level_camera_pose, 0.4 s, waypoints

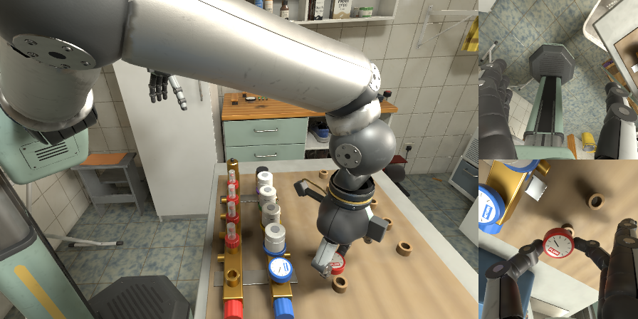R 153 388 279, 1 100 0, 73 -1 68, 35, tips 0 -27 144, 23 84 143, 0 26 146, -23 89 140. L -240 243 792, 0 100 0, 72 0 -70, 126, tips 0 76 145, 23 -74 147, 0 -74 147, -23 -74 147. Base. Camera 482, -2 52 85, 100 4 0
R538597320501600500573499568035t500500500i500500500m500500500r500500500 L440561448500600500572500430126t500500500i500500500m500500500r500500500 B500500500

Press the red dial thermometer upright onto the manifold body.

R520583319500600501516499599020t500525490i500505497m500462483r500498502
